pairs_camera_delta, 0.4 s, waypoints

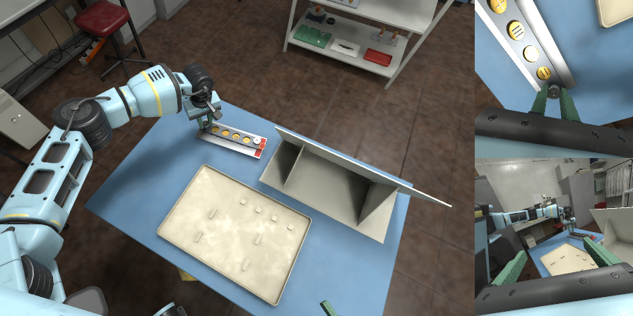R 103 285 409, -52 -72 46, 85 -44 29, 110. L -113 -124 887, -1 46 89, -90 38 -21, 24. Base. Camera 783, 1 -47 -88

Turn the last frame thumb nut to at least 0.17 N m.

R: position x=+0 y=+0 z=+0 | L: position x=+0 y=+0 z=+0 rotation rx=-0.5 ry=+10.0 rz=+19.8 grip=+13
